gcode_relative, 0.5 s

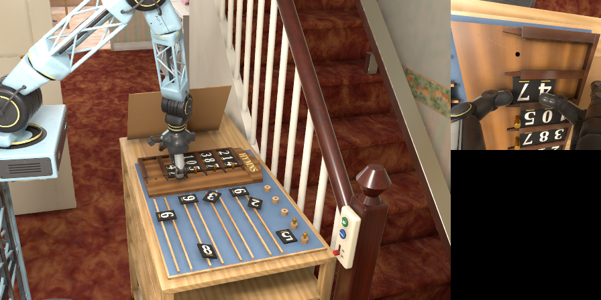R 531 185 43, -1 16 -99, -11 98 16, 47, tips 0 -36 158, 30 122 159, 0 34 161, -30 122 159. Camera 387 -1372 936, 18 87 -46, 98 -19 3

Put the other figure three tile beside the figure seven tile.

G91 G1 X38.3 Y-59.0 Z12.9 A-0.6 B-0.3 C-40.3 S47.5
M100 (index) 0.0 1.9 -0.7
M100 (ring) 0.0 1.1 -0.2
